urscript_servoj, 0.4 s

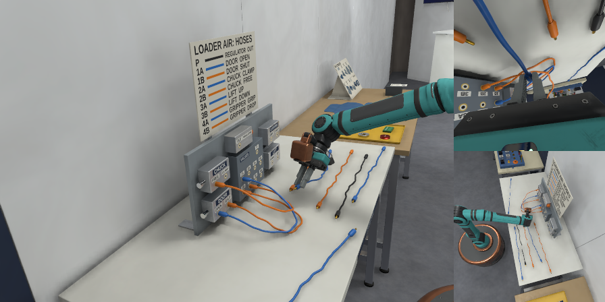R joints -3 1 111 48 68 -100, 657 189 82, 6 70 -71, -100 10 1, 13. Camera 63 1135 650, 66 -66 -36, -73 -68 -8
servoj([-0.0571, 0.0208, 1.9455, 0.8439, 1.1926, -1.7480])
rq_move(225)

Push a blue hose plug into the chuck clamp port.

servoj([-0.2012, -0.0505, 1.9625, 0.8235, 0.8717, -1.3530])
rq_move(254)
